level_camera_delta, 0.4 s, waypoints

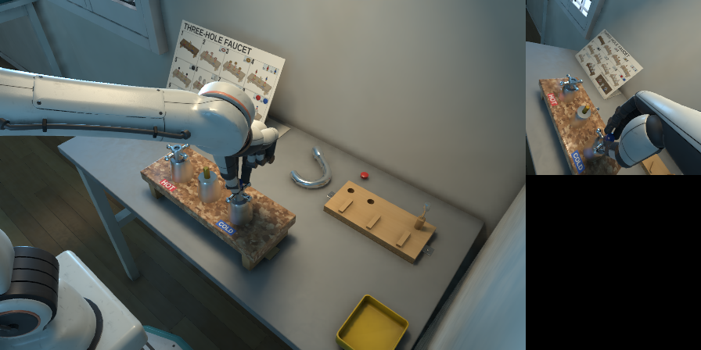R -57 577 575, 0 100 1, 20 0 98, 12, tips 22 48 176, 34 81 177, 9 81 178, -14 61 79, -31 59 72. Base. Camera 777, 0 70 71, 100 1 0

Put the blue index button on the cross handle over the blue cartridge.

R500504500500500500488t501516495i498492497m499492496r499500500l501500500 B500500500
